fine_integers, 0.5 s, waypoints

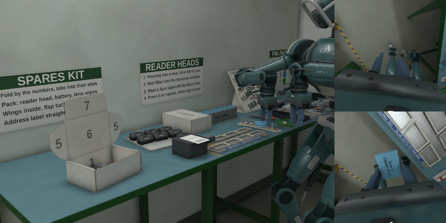R 336 -34 923, 1 0 -100, -4 -100 0, 53. L 339 222 982, 1 0 -100, 0 -100 0, 36. Base. Camera 1115 1456 1346, -20 -95 -22, -98 21 -2
33619,-3445,92317,-31398,693,-194,5318,33889,22243,98205,31377,55,91,3633,0,0,0

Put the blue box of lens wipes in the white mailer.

33711,-3408,92279,-31408,694,-162,5057,34083,22211,98113,31370,53,62,3633,7701,4550,53
